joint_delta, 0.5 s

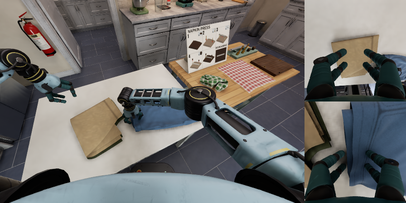R joints 73 -11 -102 62 -101 75 -39, 418 120 20, 0 0 -100, 42 -91 0, 47, tips 19 -32 131, 19 31 131, -19 31 131, -19 -31 131. L joints 77 83 -74 96 -84 85 -42, 456 437 201, 10 -15 -98, 57 -81 18, 38, tips 19 27 131, 19 -27 131, -19 -27 131, -19 27 131. Torso joints 702. Base. Head 0 54. Camera 126 3 612, 58 0 -81, 0 -100 0

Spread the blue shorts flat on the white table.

R496498498494499497497489t500505499i500492499m500492499r500508499 L500499500498500500499499t500500500i500500500m500501500r500500500 B500500500 E499500
